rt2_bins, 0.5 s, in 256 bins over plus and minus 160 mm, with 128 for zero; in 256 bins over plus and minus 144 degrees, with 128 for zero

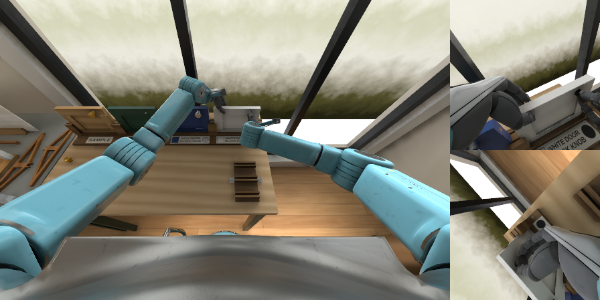R 611 -117 164, 100 0 1, 0 -15 -99, 15, tips 7 32 123, 25 59 124, 6 65 125. L 646 7 171, 0 -42 -91, -100 0 0, 13, tips 15 -33 124, 24 -60 125, 6 -61 125. Base. Head 0 56. Camera 113 0 631, 56 0 -83, 0 -100 0

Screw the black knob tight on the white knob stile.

0 128 128 128 130 128 128 255 131 125 130 128 129 129 128 128 128 128 128 128 128 128 128 255 128 128 128 128 128 128 128 128 128 128 128 128 128 128
